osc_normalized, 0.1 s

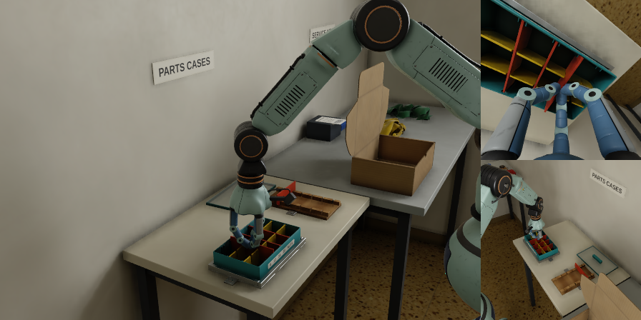R 452 276 58, 2 1 -100, 0 100 1, 0, tips 0 -9 146, 5 4 145, -5 4 145. Base. Camera -63 1074 626, 52 -78 -35, -84 -55 -3

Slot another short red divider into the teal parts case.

[-0.002, 0.001, -0.018, 0.000, 0.000, 0.000, 0.59, 0.000, 0.000, 0.000, 0.000, 0.000, 0.000, 0.000, 0.000, 0.000, 0.000, 0.000, 0.000]
